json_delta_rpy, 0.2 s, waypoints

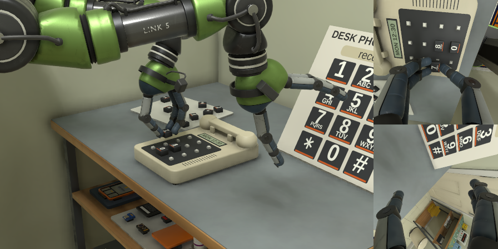R 534 -300 1011, 72 -12 -68, 67 -12 73, 126, tips 0 -75 146, 12 74 147, -12 74 147. L 407 31 913, 8 1 -100, -98 -19 -8, 15, tips 0 15 145, 12 -17 146, -12 -16 146. Base. Camera 23 -1002 1339, 36 86 -35, 92 -40 -3

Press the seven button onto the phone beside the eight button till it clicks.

{"right": {"position": {"x": -0.2, "y": 0.1, "z": 0.2}, "thumb": {"thumb_x": 0.0, "thumb_y": 0.1, "thumb_z": 0.0}, "index": {"index_x": 0.0, "index_y": -0.1, "index_z": 0.0}, "middle": {"middle_x": 0.0, "middle_y": -0.1, "middle_z": 0.1}}, "left": {"position": {"x": -0.8, "y": -0.6, "z": -3.0}, "rotation": {"roll": 0.1, "pitch": 0.8, "yaw": 0.2}, "grip": 0.00, "thumb": {"thumb_x": 0.0, "thumb_y": -7.6, "thumb_z": -2.5}, "index": {"index_x": 0.0, "index_y": 5.8, "index_z": -1.6}, "middle": {"middle_x": 0.0, "middle_y": 6.9, "middle_z": -2.5}}, "base": {"forward": 0.0, "left": 0.1, "turn_left": 0.0}}
